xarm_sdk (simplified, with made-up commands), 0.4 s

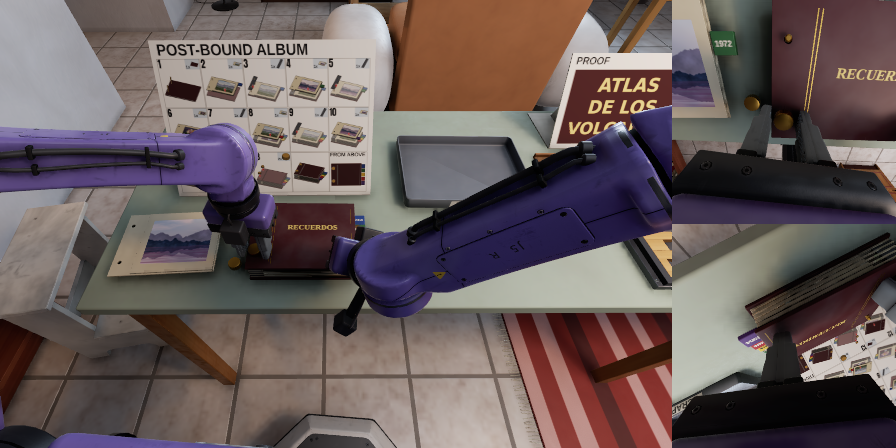R 422 9 62, 59 27 -76, -2 95 32, 0. L 421 170 60, 0 0 -100, -6 -100 0, 33. Base. Head 4 53. Camera 123 5 544, 60 4 -80, 7 -100 0
right.set_servo_cartesian([422.5, 8.9, 62.5, 157.3, 34.3, 167.7])
right.set_gripper_position(0)
left.set_servo_cartesian([420.8, 170.1, 59.8, -179.8, 0.0, -3.3])
left.set_gripper_position(295)
base.move(0.0, 0.0, 0.0)
head.move(4.1, 53.3)

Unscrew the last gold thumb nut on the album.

right.set_servo_cartesian([423.0, 8.8, 59.1, 157.3, 33.9, 167.6])
left.set_servo_cartesian([421.3, 170.9, 60.0, -180.2, -0.2, -33.2])
head.move(4.1, 53.2)
